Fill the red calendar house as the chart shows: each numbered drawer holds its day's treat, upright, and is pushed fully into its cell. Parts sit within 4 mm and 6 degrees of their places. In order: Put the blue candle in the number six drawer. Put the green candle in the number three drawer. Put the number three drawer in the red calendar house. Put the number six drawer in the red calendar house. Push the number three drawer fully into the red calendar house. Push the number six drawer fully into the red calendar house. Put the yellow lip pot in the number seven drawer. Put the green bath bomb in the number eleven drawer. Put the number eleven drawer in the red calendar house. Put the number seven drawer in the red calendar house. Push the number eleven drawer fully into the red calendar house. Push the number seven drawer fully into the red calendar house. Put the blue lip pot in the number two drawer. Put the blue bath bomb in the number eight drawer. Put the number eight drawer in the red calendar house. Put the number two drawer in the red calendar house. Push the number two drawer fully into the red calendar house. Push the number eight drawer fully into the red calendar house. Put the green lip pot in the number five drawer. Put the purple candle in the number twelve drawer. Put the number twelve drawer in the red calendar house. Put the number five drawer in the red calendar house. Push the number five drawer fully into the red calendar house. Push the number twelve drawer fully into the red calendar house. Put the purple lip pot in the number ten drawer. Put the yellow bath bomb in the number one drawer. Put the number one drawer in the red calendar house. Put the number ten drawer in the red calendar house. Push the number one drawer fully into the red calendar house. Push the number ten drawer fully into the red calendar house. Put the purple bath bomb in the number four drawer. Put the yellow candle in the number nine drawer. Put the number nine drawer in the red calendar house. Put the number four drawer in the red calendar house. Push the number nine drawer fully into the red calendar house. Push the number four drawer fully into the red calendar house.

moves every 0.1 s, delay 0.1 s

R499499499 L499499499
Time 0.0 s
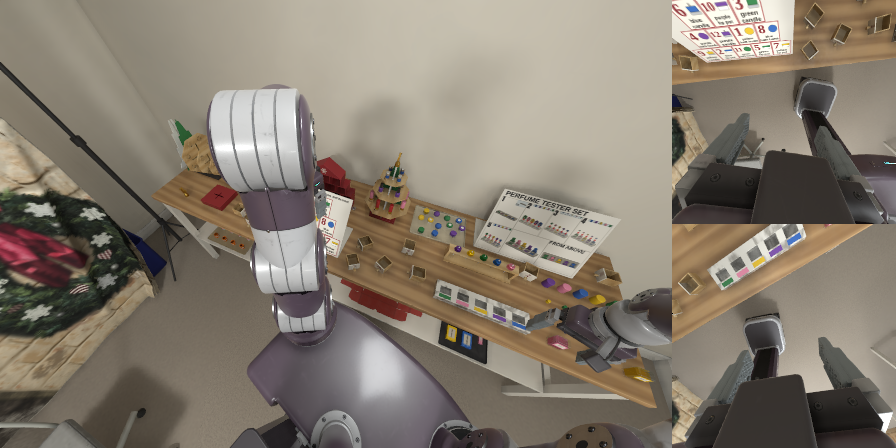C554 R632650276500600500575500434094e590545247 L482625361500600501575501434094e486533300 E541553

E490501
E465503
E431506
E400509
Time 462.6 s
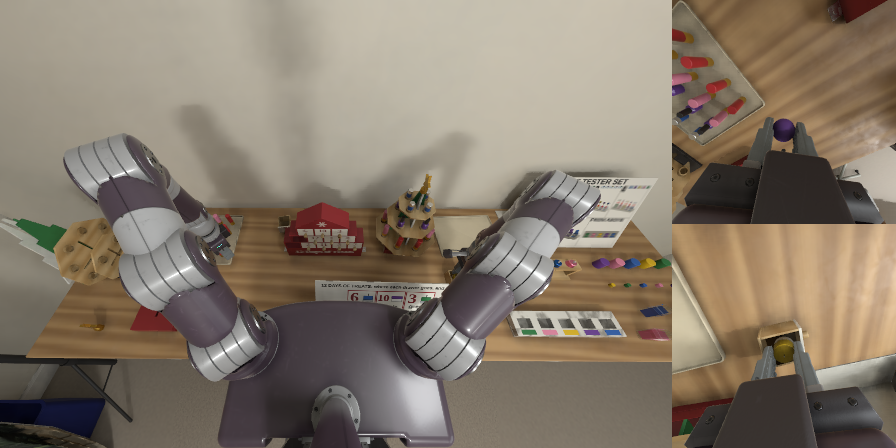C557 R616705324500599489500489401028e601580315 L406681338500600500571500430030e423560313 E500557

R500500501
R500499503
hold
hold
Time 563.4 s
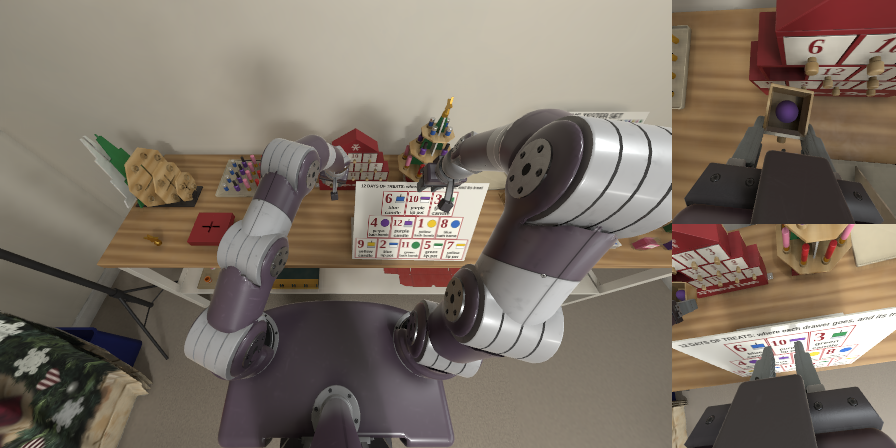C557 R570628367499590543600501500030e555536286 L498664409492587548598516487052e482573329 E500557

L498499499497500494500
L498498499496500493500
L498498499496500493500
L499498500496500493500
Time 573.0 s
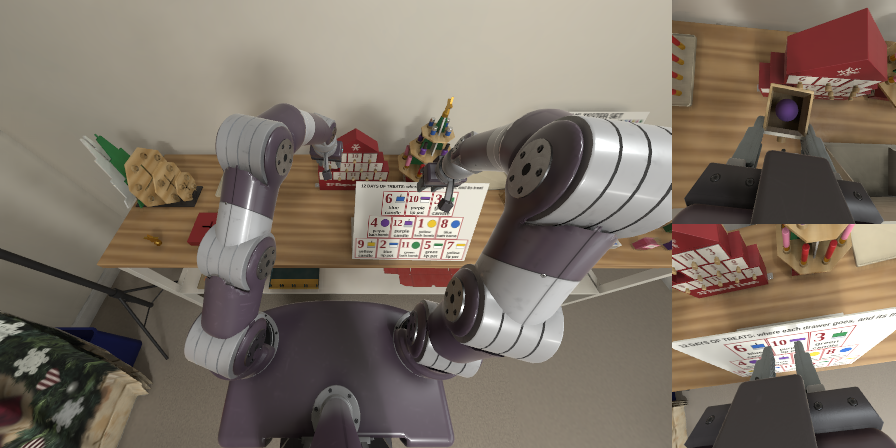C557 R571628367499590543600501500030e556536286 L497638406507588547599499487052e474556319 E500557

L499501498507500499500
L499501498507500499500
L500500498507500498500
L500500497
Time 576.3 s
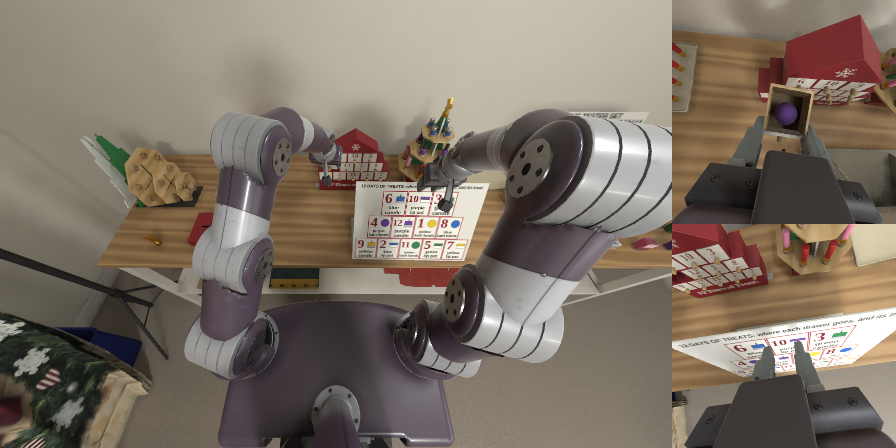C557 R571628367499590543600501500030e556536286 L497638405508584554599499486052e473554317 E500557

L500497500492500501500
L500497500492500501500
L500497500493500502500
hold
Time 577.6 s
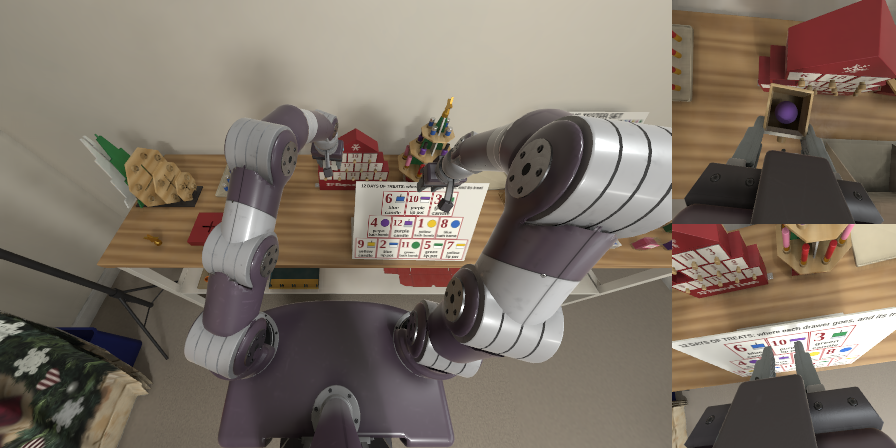C557 R571628367499590543600501500030e556536286 L497641406505591541599500487052e475559322 E500557

L500520499
L499521499
L499521499
L499521499
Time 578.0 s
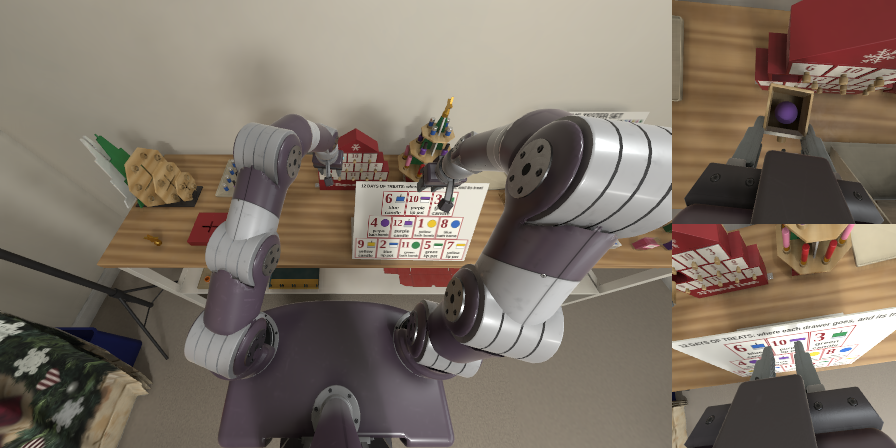C557 R570628367499590543600501500030e556536286 L497650406505591541599500487052e476563325 E500557

L499519501
L499517503
L499514506
L500512507
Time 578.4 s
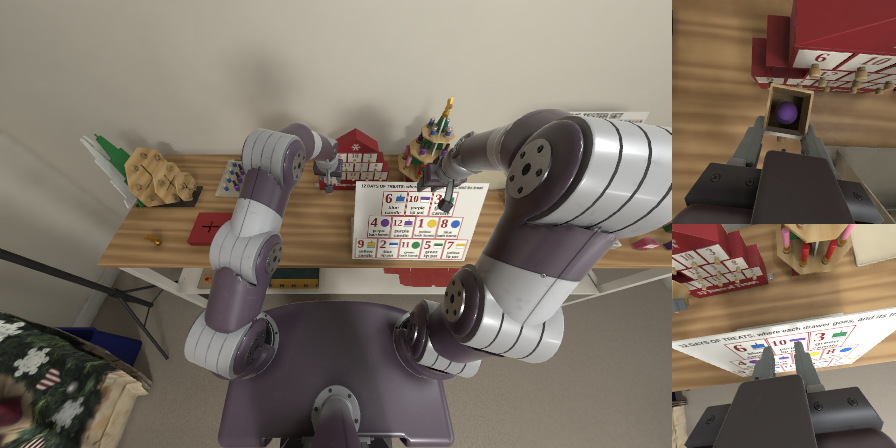C557 R571628367499590543600501500030e556536286 L497659407505591541599500487052e477568328 E500557

L500506504
hold
L499499499
hold
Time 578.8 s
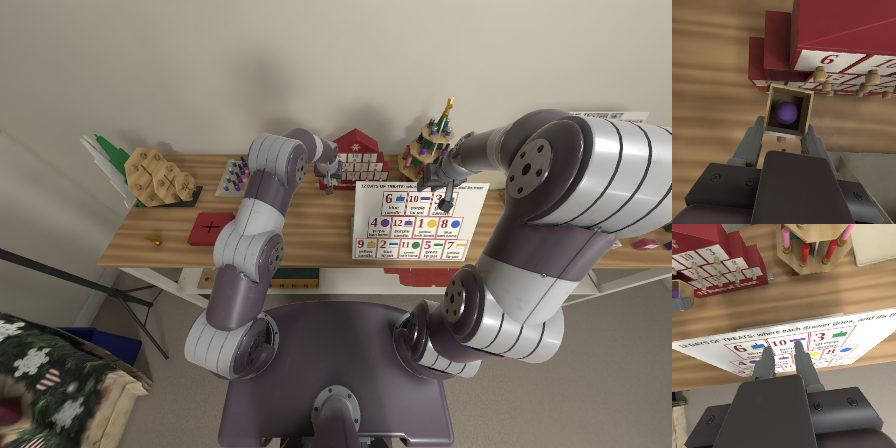C557 R570628367499590543600501500030e556536285 L497662409505591541599500487052e477571330 E500557

L499499499
hold
hold
L499500501504500500500
L499502502508500499500
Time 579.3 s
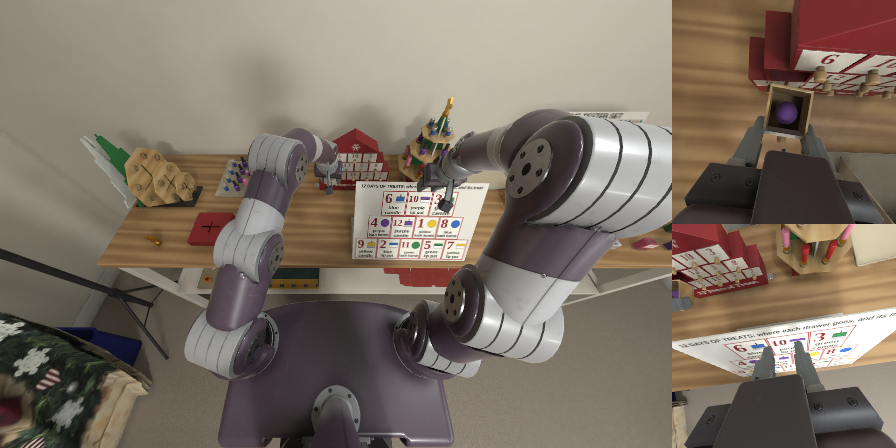C557 R571628367499590543600501500030e556536286 L497663409505591542599500487052e477571330 E500557

L499503503509500499500
L500502503508500499500
L500501505
L500499506
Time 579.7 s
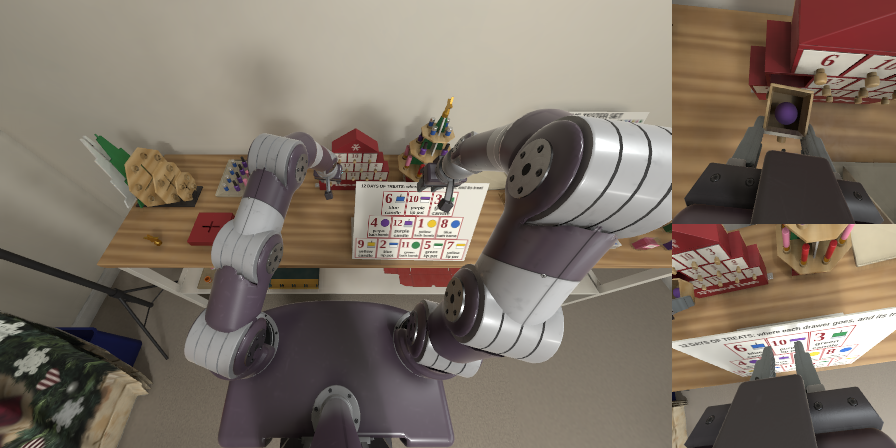C557 R571628367499590543600501500030e556536286 L497664411506585552599501487052e477571329 E500557

L499499504
hold
L498500500
L496501500
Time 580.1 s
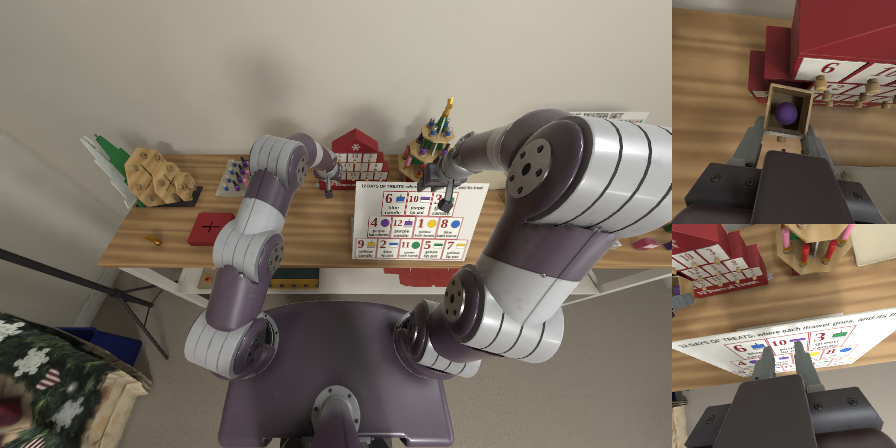C557 R571628367499590543600501500030e556536286 L497664413506585552599501487052e477572330 E500557

L497501501498497500500
L499500502496495500500
L501499503494493500500
L502497504493492500500
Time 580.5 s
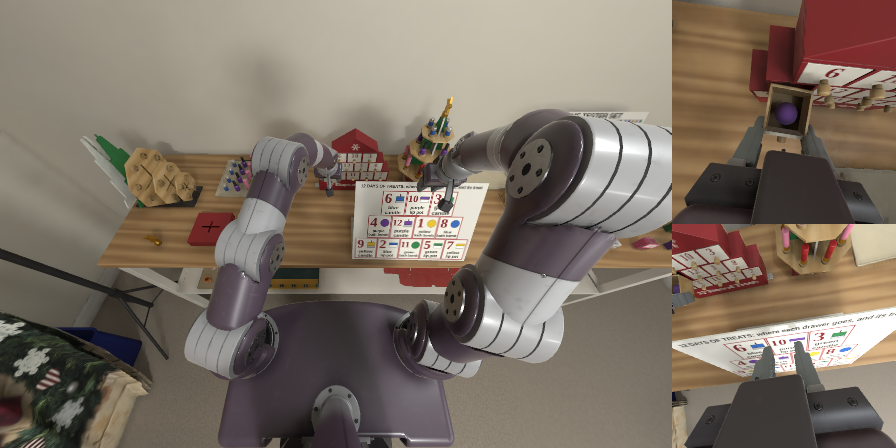C557 R570628367499590543600501500030e555536286 L496665414504587549600500491052e477574331 E500557

L502496505494493501500
L502496505496495500500
L501497503
hold
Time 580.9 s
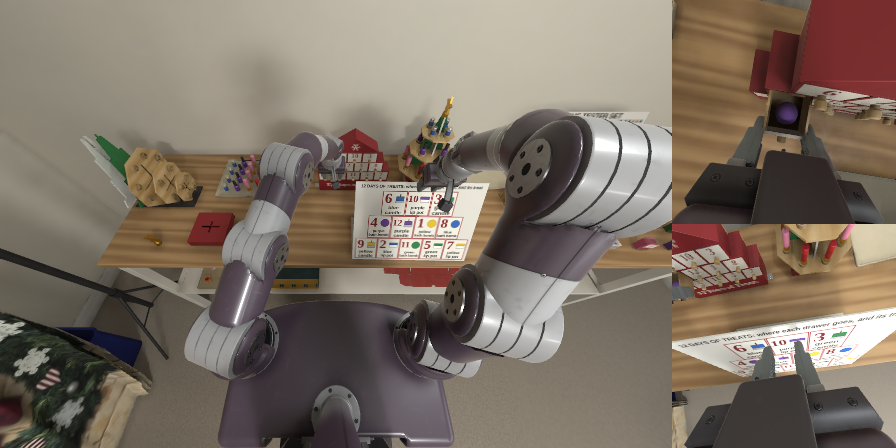C557 R570628367499590543600501500030e555536286 L498663416500591542600500500052e479578333 E500557

hold
hold
L500498505
L500498512
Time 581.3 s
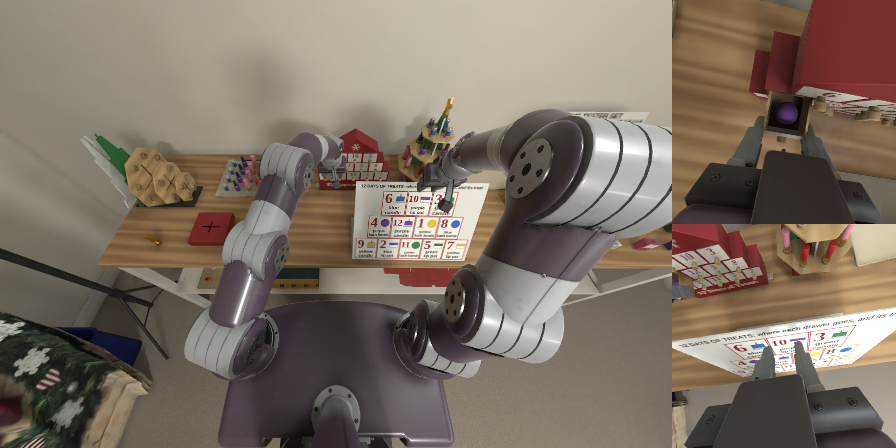C557 R570628367499590543600501500030e556536286 L498663416500591542600500500052e479579333 E500557

L500498515501499501500
L500499514
L500498508
L500498502501500500515
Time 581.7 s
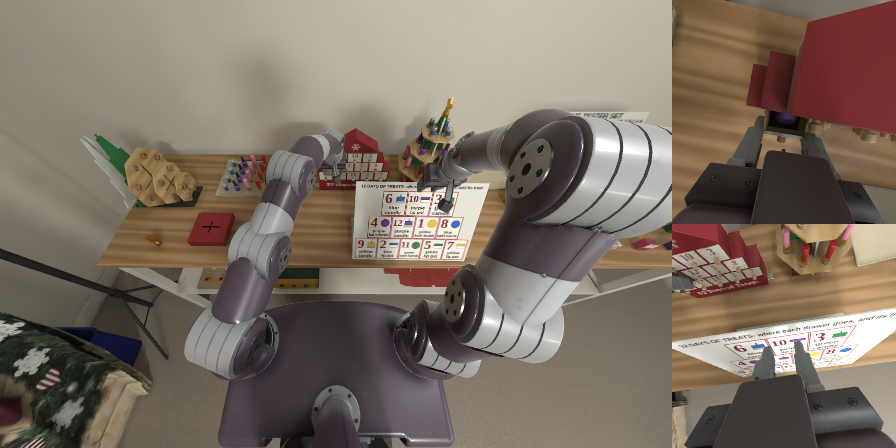C557 R571628367499590543600501500030e556536285 L498663422499591542600501501052e480585336 E500557

L500498499501500499510
hold
hold
hold
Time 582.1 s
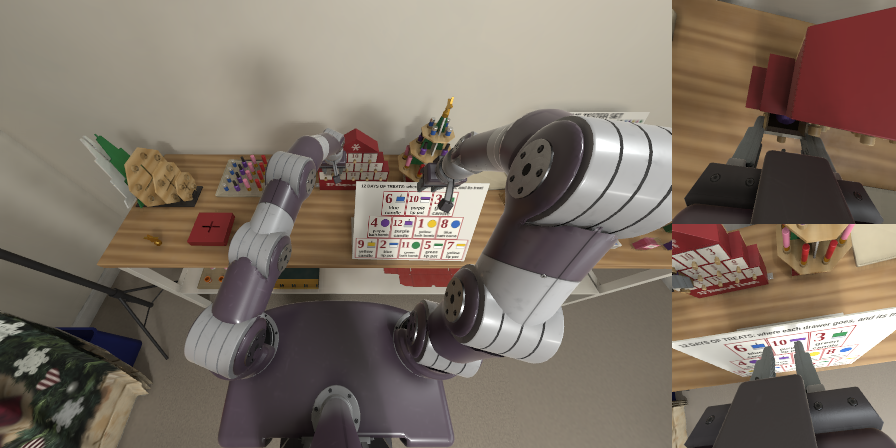C557 R571628367499590543600501500030e556536285 L498663422499591542600500501052e479586336 E500557

hold
hold
hold
L499500498
L499499490
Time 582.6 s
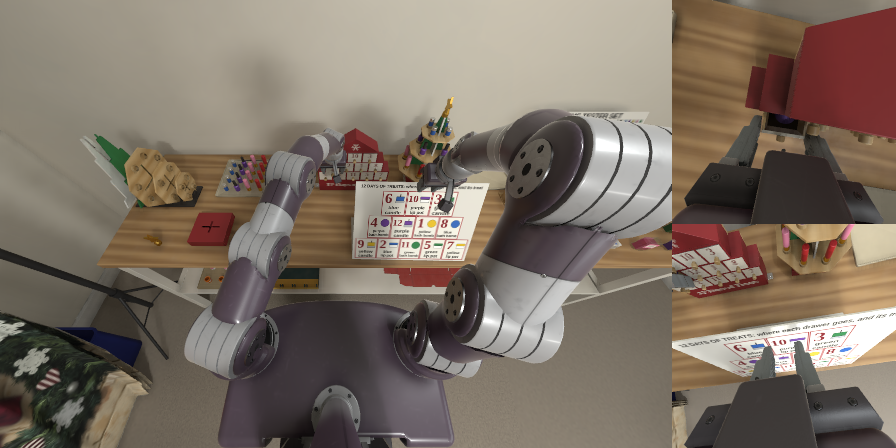C557 R570628367499590543600501500030e555536286 L499663422499591542600500501062e479586336 E500557

L499499481
L499500476
L499502476
L499508485
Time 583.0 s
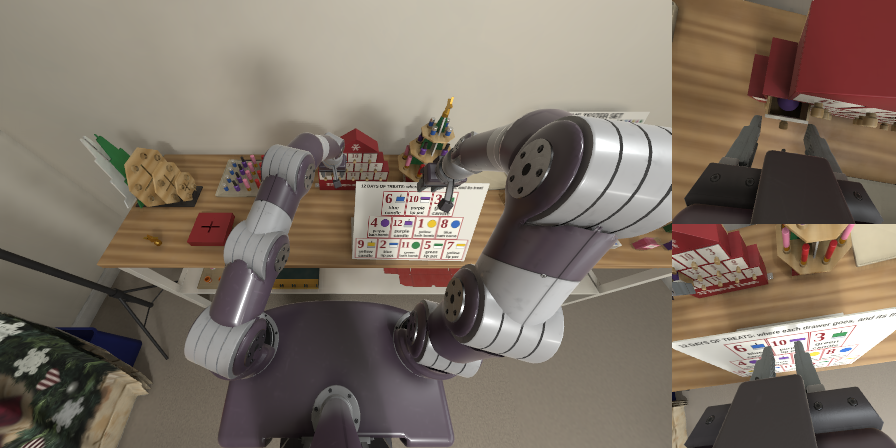C557 R570628367499590543600501500030e556536286 L498663416500590543600500501062e479579333 E500557

L499513494
L499510498
L499503499
hold
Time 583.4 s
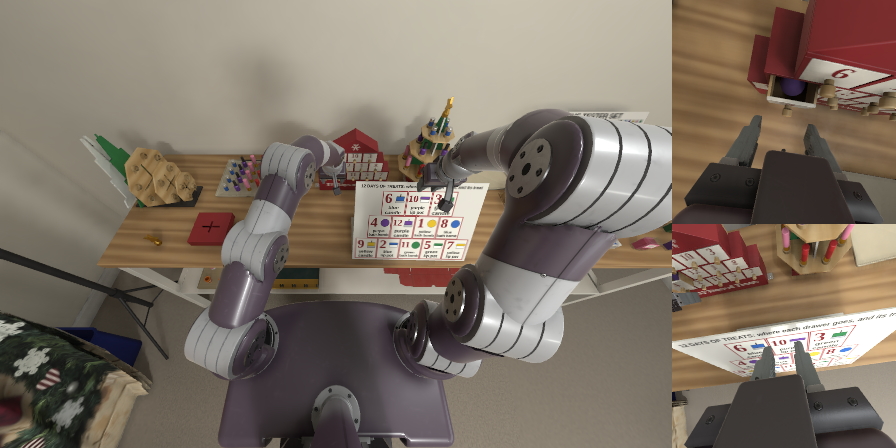C557 R570628367499590543600501500030e556536286 L498667413499591543600500501062e480578332 E500557

L499498499500500500460
L499498499500500500460
L499499499500500500460
hold
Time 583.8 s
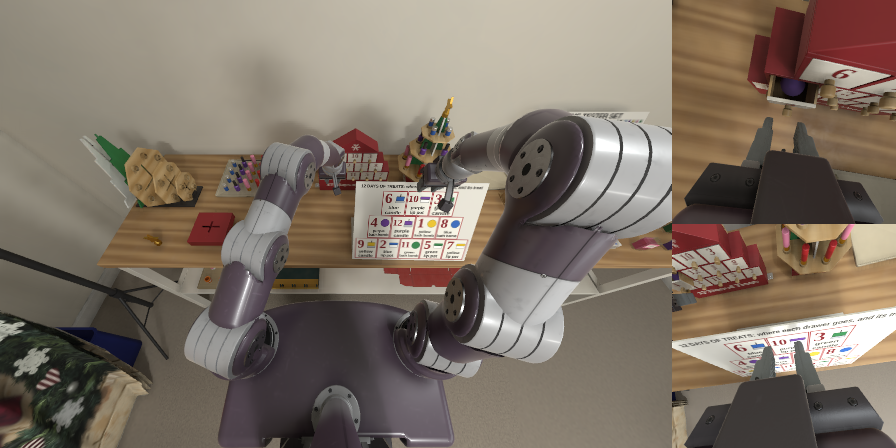C557 R570628367499590543600501500030e556536286 L498667413499591542600500501022e480578333 E500557

L500499500
L500499504
L499499508
L499499511
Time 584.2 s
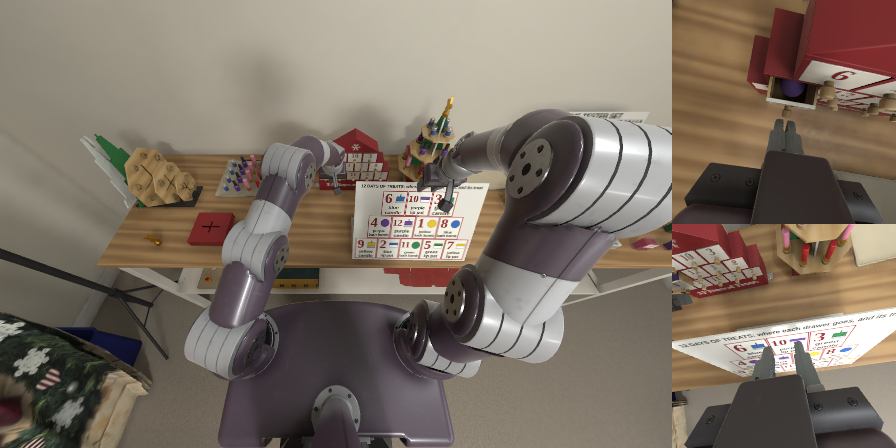C557 R570628367499590543600501500030e556536286 L499667414499591542600500501004e480579333 E500557

L499498512
L500499512
L499499511501500500500
L499499507
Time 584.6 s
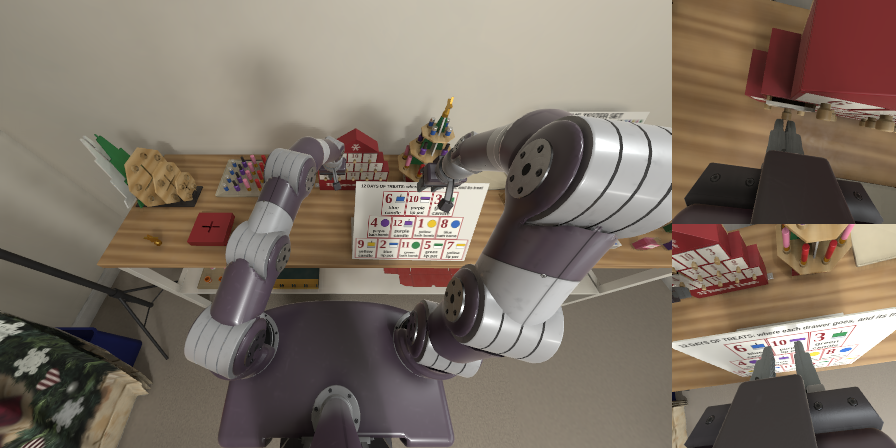C557 R570628367499590543600501500030e556536286 L498667419499591542600500501004e480584335 E500557

hold
hold
R500490499 L491494489
R500482499 L481491478
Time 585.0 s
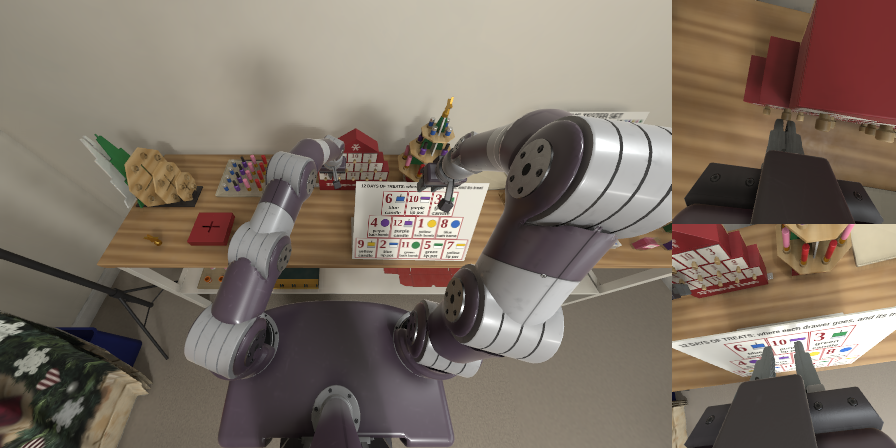C557 R571628367499590543600501500030e556536286 L498668421499591542600501501004e480586336 E500557

R499477498 L469487468
R498479498 L460484465
R499487499 L455483463
L456484464
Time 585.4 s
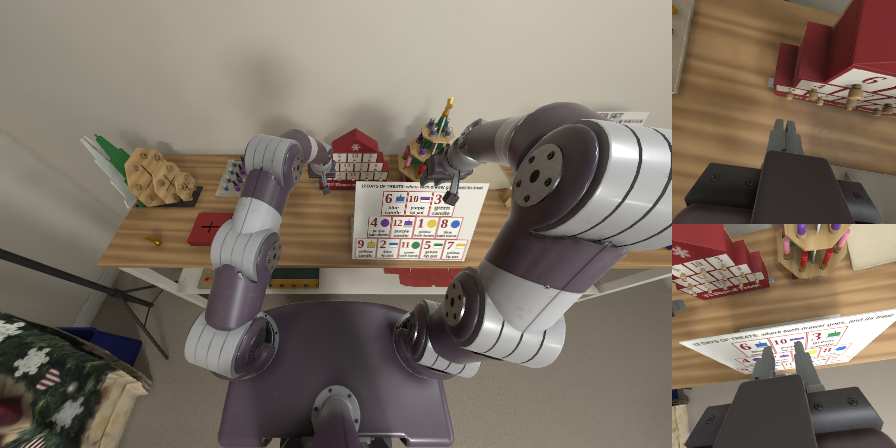C557 R570620367499590543600501500030e554535282 L487663410500590544600500501004e473570330 E500557

L456484465499500500500
R499499499 L456484464
L456484463
L455484463
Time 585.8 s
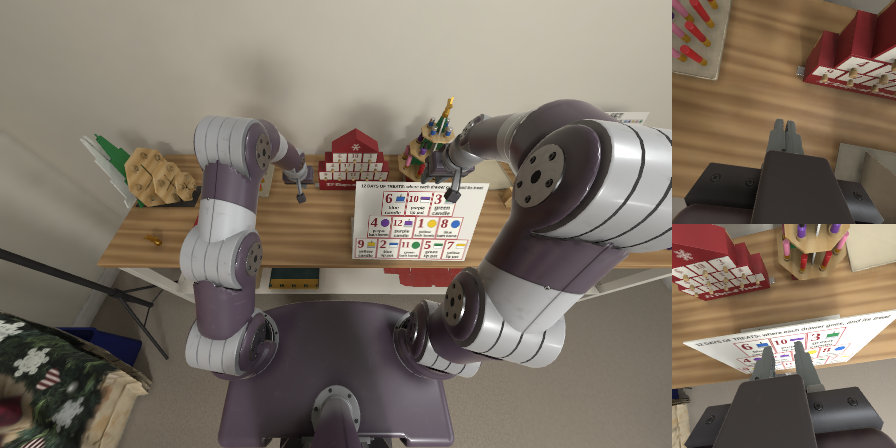C557 R571619367499590543600501500030e555534282 L469656396500590544600500500004e463556320 E500557

L456484465
L456484465499500500500
L456484465
L456484464e480483472
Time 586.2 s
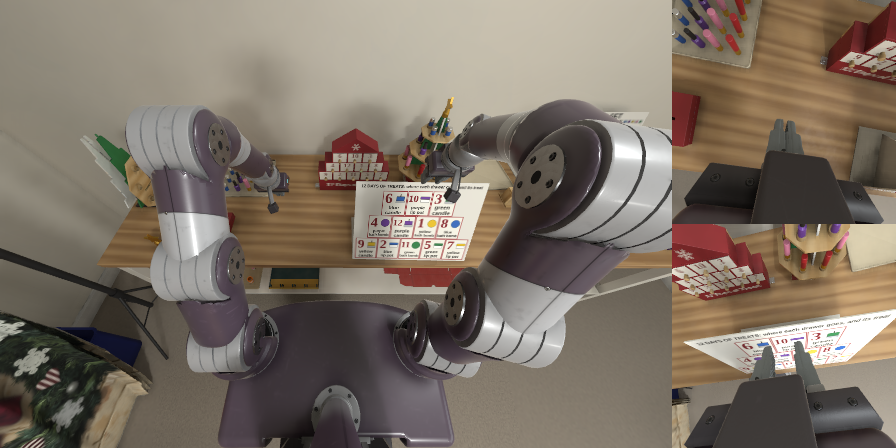C557 R571619367499590543600501500030e555534282 L451650381500590544600500501004e454546309 E500557

L461486468e483486475
L468490474e487490480
L481495484e493495489
Le497498496
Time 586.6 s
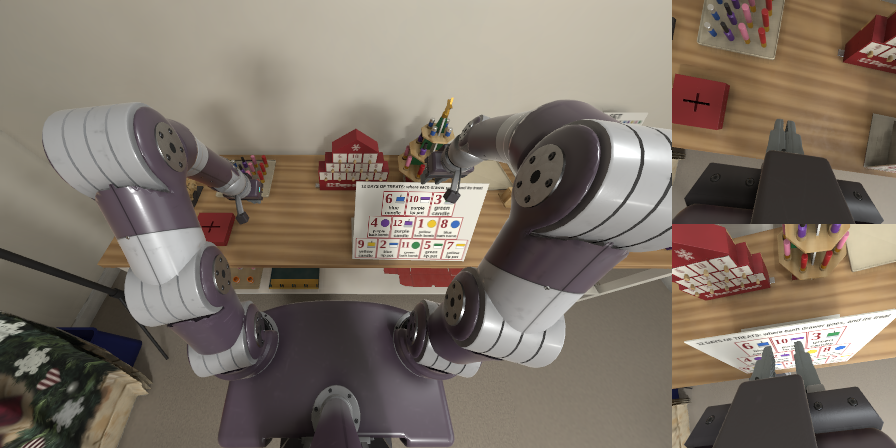C557 R571619367499590543600501500030e555535282 L436644369500590543600500500004e447540299 E500557

L499500498
L500500498500500500500
hold
hold
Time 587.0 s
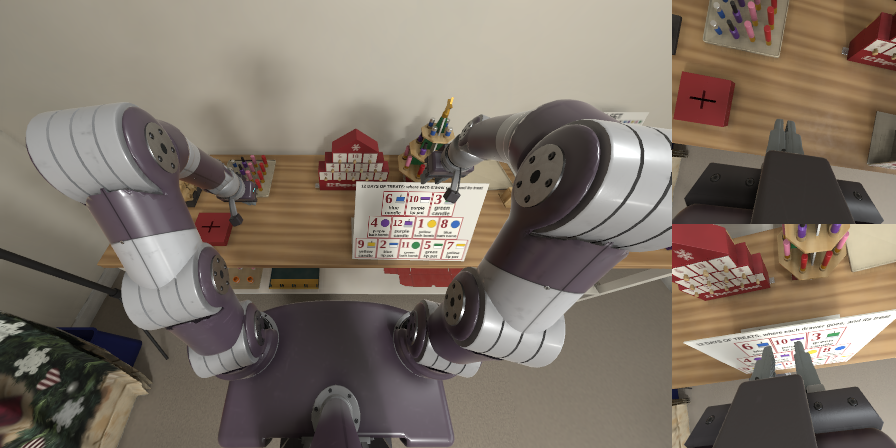C557 R571619367499590543600501500030e555535282 L434644367500590543600500500004e446540297 E500557

hold
R500496499e500497501 L500496499e500497501
R501490499e500491501 L500490499e500491501
R501483499e500483501 L500483499e500484501
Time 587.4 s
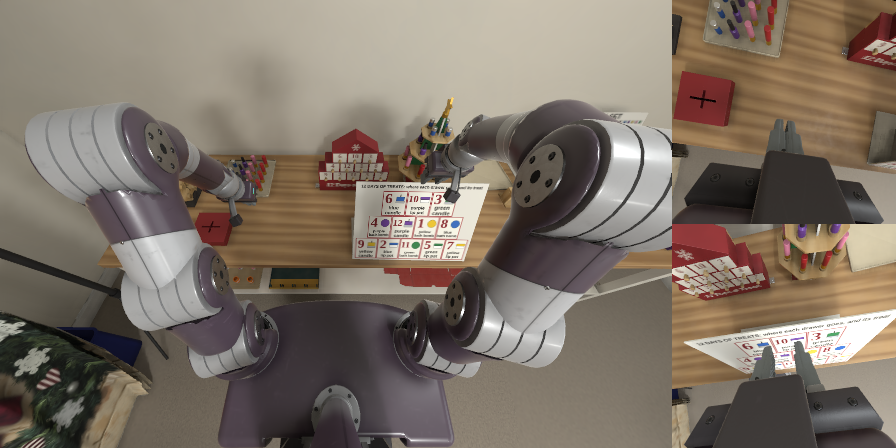C557 R571619367499590543600501500030e555535282 L434644367500590543600500500004e446540297 E500557

R500477498e500479500 L500477499e500479499
R500472498e499478498 L500472499e501476497
R500472499e500478499 L500472499e501476497
R500476499e500478501 L500476499e500478500
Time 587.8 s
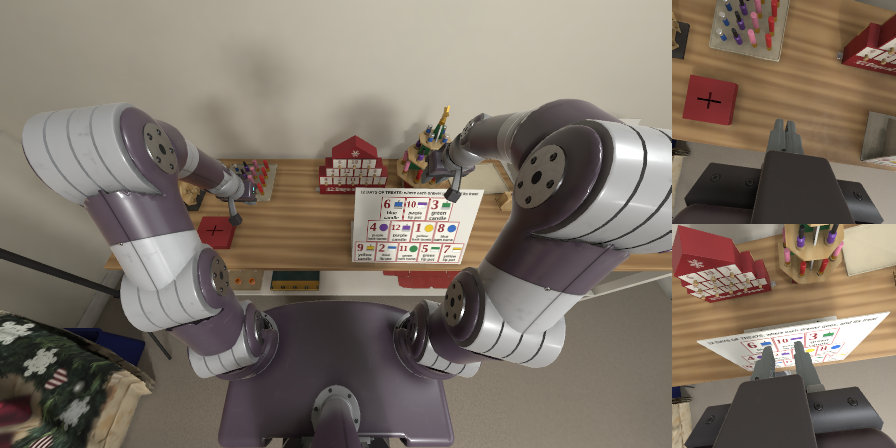C557 R571618367499590543600501500030e555534281 L434643367500590543600500500004e447539297 E500557

R500479500e500478501 L500479499e500479501
R500479499e500479501 L500479499e500479501
R500477499e500478500 L500476499e500478500
R500476498e500478500 L500476499e500477500
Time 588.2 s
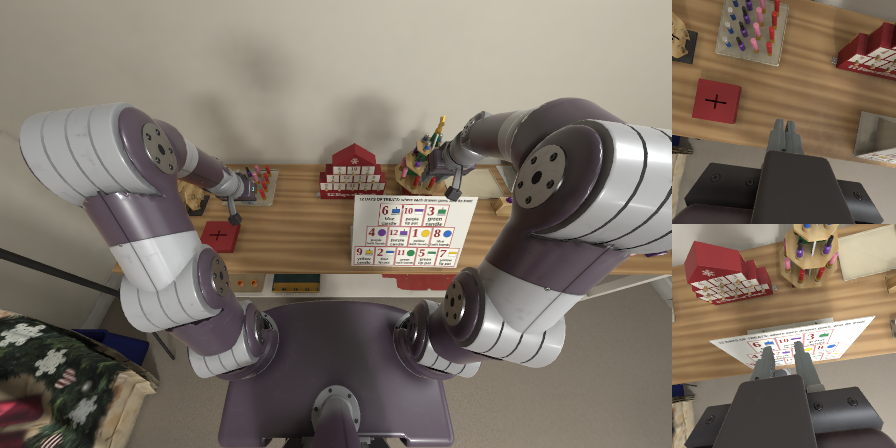C557 R571618367499590543600501500030e555534282 L434642367500590543600500501004e447539296 E500557

R500477498e500478500 L500477499e500478500
R500478499e500478500 L500478499e500479501
R500478499e500478501 L500478499e500478500
R500478499e500478500 L500478499e500478501
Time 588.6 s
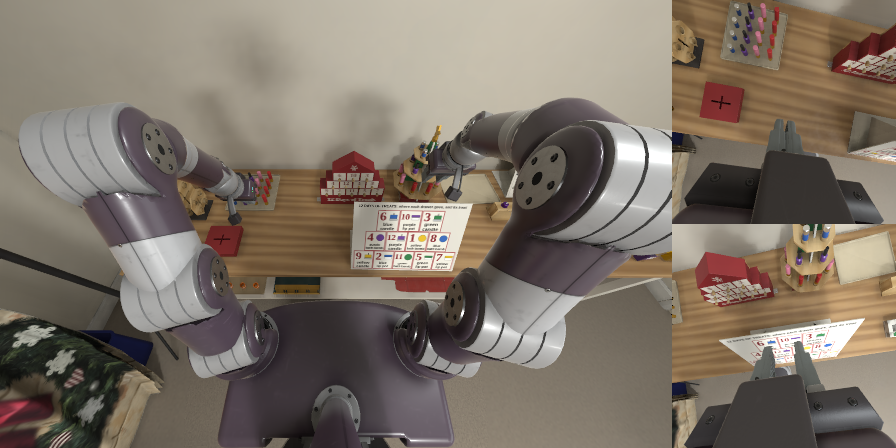C557 R571617367499590543600501500030e555534282 L434642367500590543600500500004e447539297 E500557

R500480499e500479501 L500480499e500479502
R500485498e501480503 L500485498e499482504
R500492498 L501492498
hold
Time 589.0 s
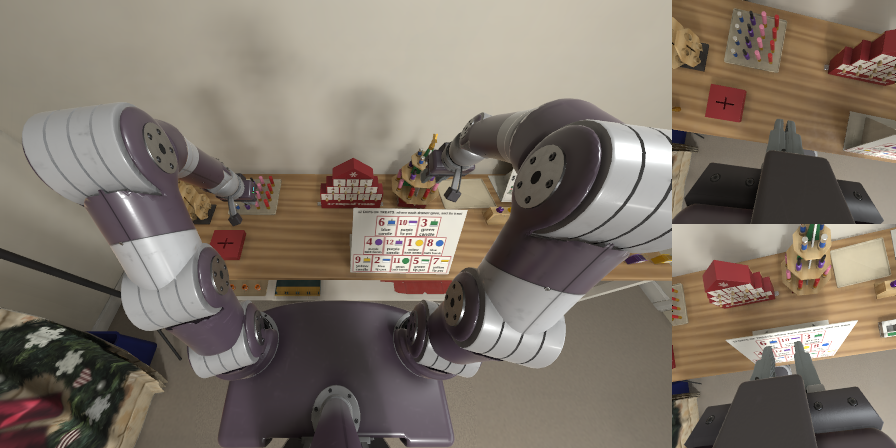C557 R571619367499590543600501500030e555534282 L434643367500590543600500500004e446540297 E500557

L500499499
hold
hold
hold
B504501500
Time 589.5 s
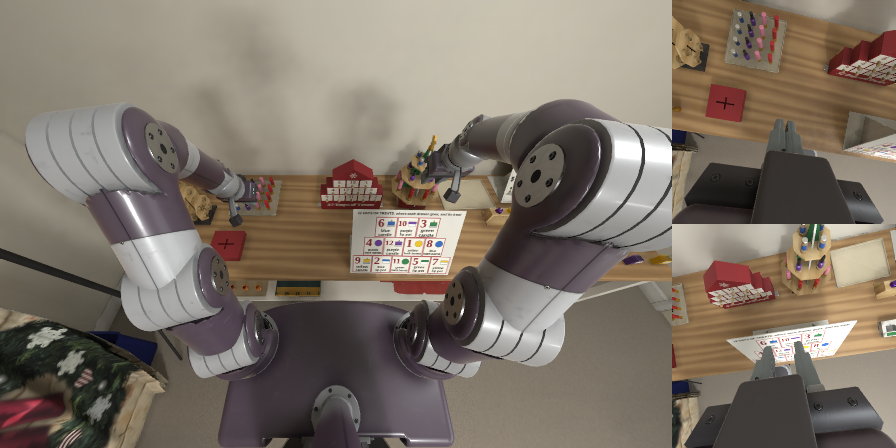C557 R571619367499590543600501500030e555534282 L434644367500590543600500500004e446540297 E500557

B513503500
B525506500
B536509500
B545511501
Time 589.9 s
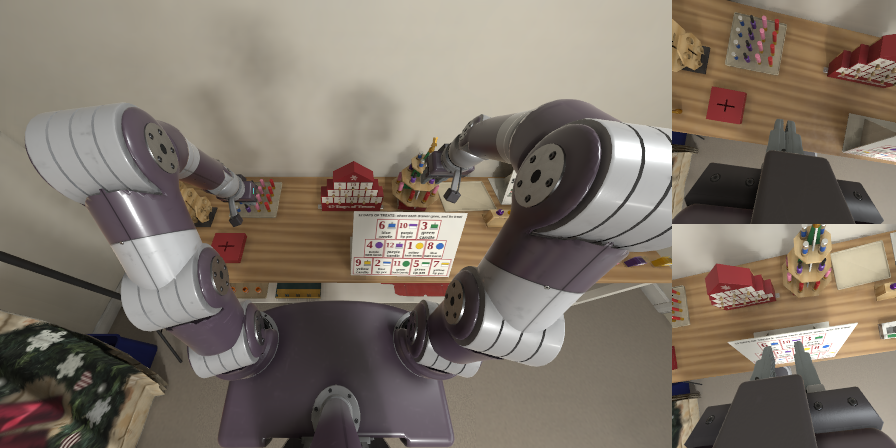C557 R571618368499590544600501500030e554534285 L434643368500590544600500500004e446540300 E500557

B553513501
B558515501
B562516500
B563516501
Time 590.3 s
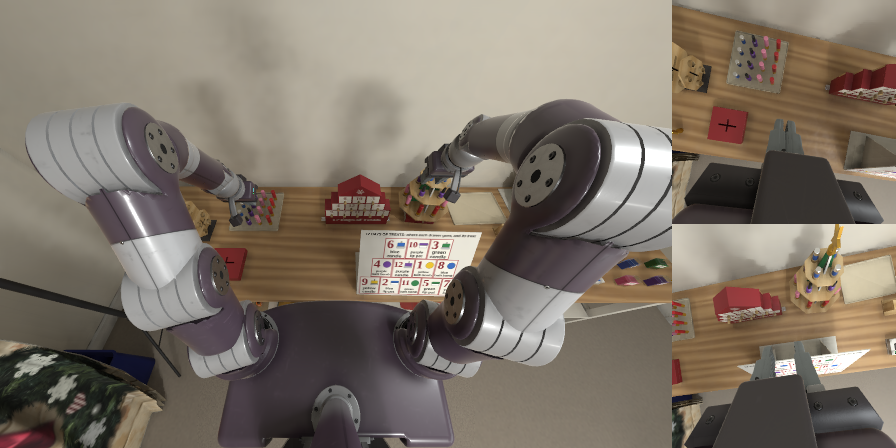C557 R571619367499590543600501500030e555534282 L434644367500590543600500500004e446540298 E500557

B563515501
B560514501
B555513500
B548512500
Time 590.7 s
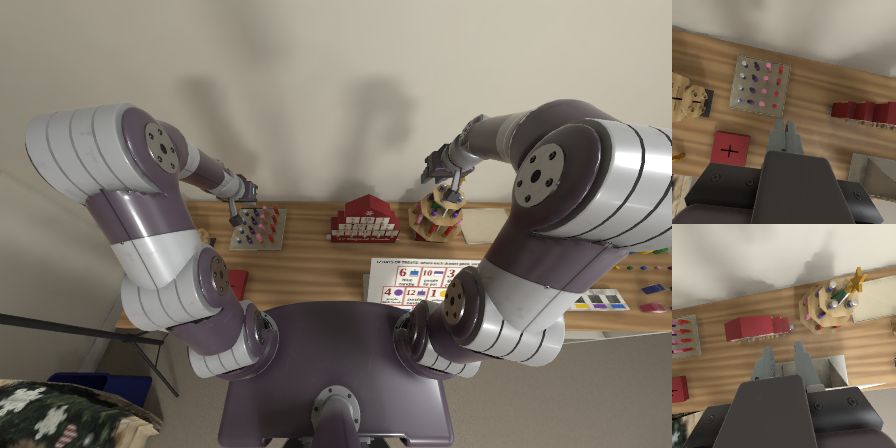C557 R571619367499590543600501500030e555534282 L434644367500590543600500500004e447540297 E500557

B540510500
B528507501
B517504501
hold
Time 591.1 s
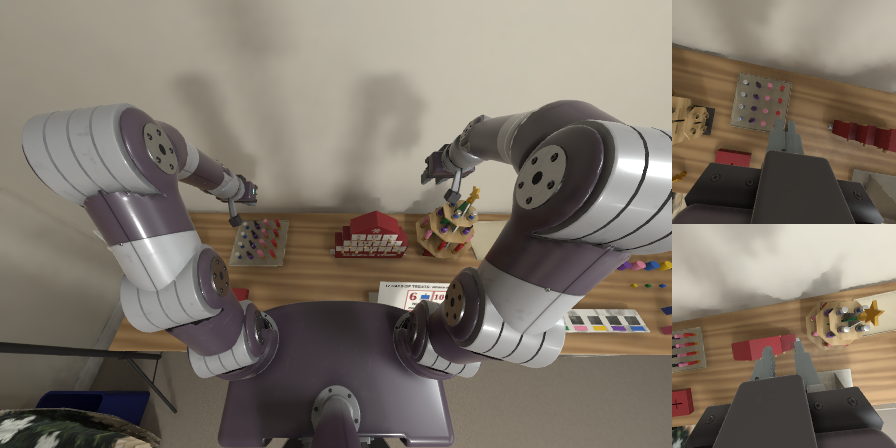C558 R571619366500590543600501500030e555534279 L434644366500590543600500500004e447540295 E500557

hold
hold
hold
hold
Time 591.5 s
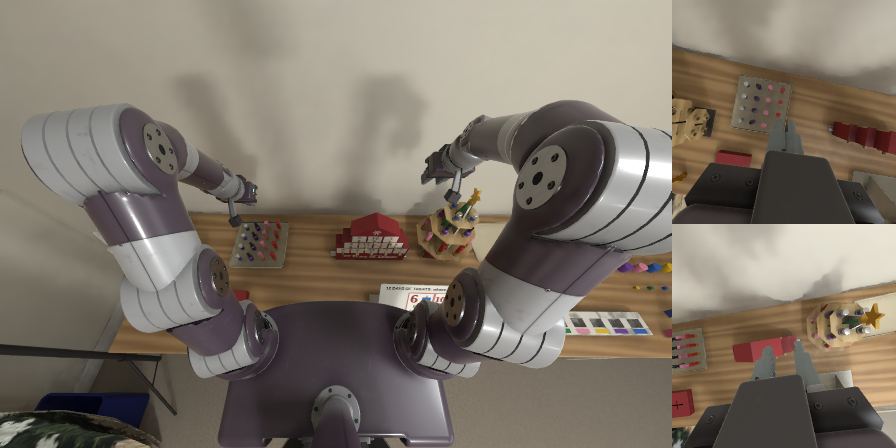C557 R571619366499590543600501500030e555534282 L434643367500590543600500500004e446540297 E500557

hold
hold
hold
hold
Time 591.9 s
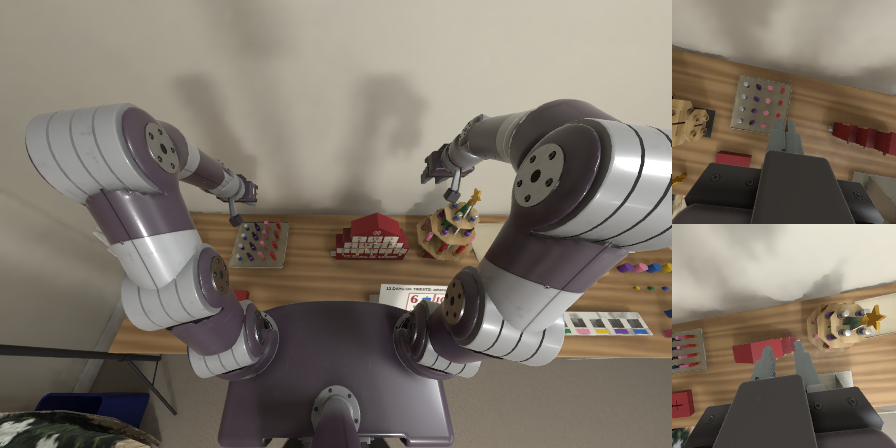C557 R571619367499590543600501500030e555534282 L434644367500590543600500500004e447540297 E500557

hold
R503510487496491501526
R507521474492482501500
R510528465489475501500
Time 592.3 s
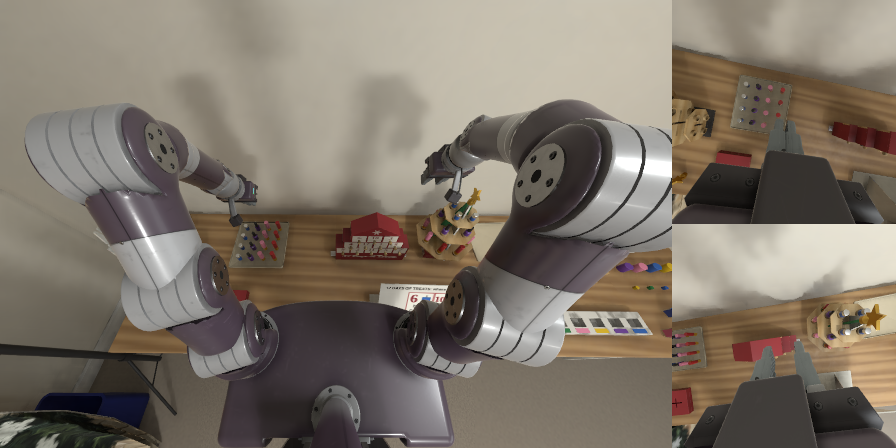C557 R571620365497591541600501505032e556535283 L434644367500590543600500500004e447540298 E500557

R511530460488473502500
R512532458487471502500
R513532458487471502500
R513532457486471501500
